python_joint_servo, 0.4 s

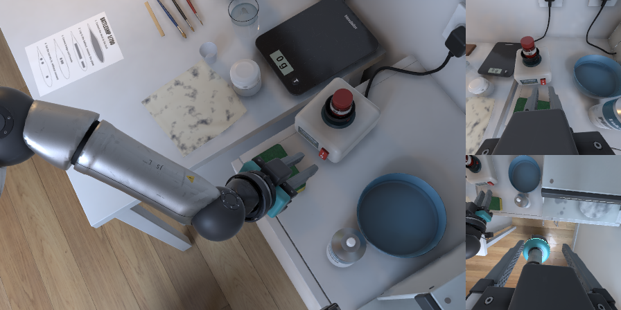R joints 119 18 -102 70 -63 97 -129, 459 -53 1106, 0 0 -100, 0 -100 0, 80. L joints 99 39 -122 98 41 -57 97, 575 196 895, 69 16 -70, 23 -97 0, 20. Torso joints 211. Camera 437 20 1602, 6 34 -94, 86 -50 -12
right.servo_j([2.085, 0.310, -1.787, 1.217, -1.096, 1.696, -2.255])
right.gripper.move(0.080)
left.servo_j([1.731, 0.679, -2.137, 1.716, 0.721, -0.996, 1.698])
left.gripper.move(0.020)
torso.move(0.211)

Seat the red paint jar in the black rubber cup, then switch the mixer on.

left.servo_j([1.802, 0.722, -2.110, 1.818, 0.783, -1.068, 1.665])
left.gripper.move(0.060)
